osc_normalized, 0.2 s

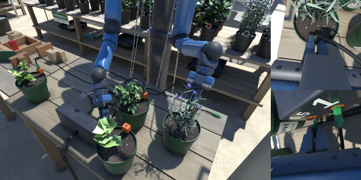R 624 109 58, 50 53 -68, 0 -79 -62, 11. L 428 415 189, 65 1 -76, 0 -100 -2, 11. Base. Camera 946 491 669, -63 -42 -65, -56 83 0

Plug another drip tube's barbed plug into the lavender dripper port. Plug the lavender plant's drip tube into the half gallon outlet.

[0.000, 0.000, 0.000, 0.000, 0.000, 0.000, 1.00, 0.005, -0.002, -0.011, 0.000, 0.000, 0.000, 1.00, 0.000, 0.000, 0.000]
